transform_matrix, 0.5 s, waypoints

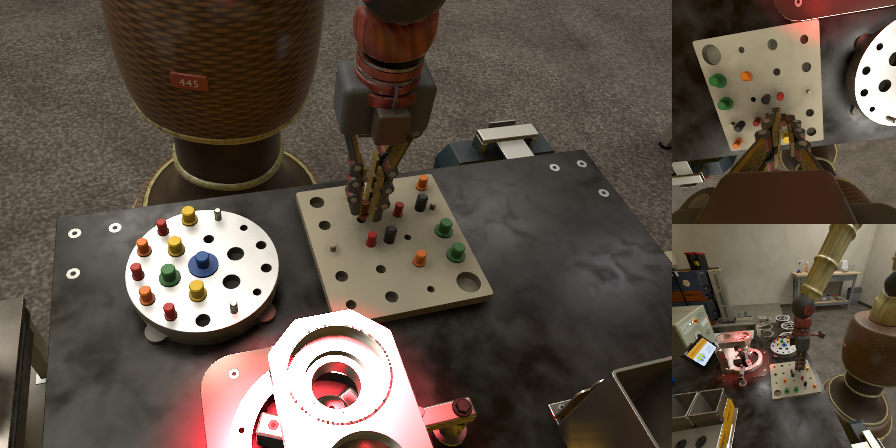R 457 293 56, 0 0 -100, 27 -96 0, 9. Base. Camera 920 265 547, -65 0 -76, -10 99 8
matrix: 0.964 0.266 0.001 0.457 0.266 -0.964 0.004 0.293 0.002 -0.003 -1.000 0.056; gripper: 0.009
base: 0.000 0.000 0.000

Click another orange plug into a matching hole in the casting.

matrix: 0.969 0.247 -0.002 0.480 0.247 -0.969 -0.002 0.235 -0.002 0.002 -1.000 0.100; gripper: 0.000
